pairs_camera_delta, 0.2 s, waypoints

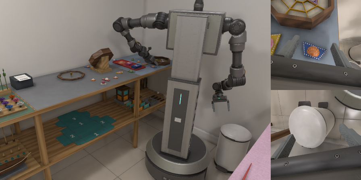R 740 174 1866, 14 99 0, -83 11 55, 110. L 178 -259 2094, 55 42 72, 65 32 -69, 79. Base. Camera 1423, 3 -91 -40

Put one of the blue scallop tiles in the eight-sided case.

R: position x=+0 y=+0 z=+0 | L: position x=-2 y=-3 z=-3 rotation rx=-8.3 ry=-1.8 rz=+9.9 grip=-5
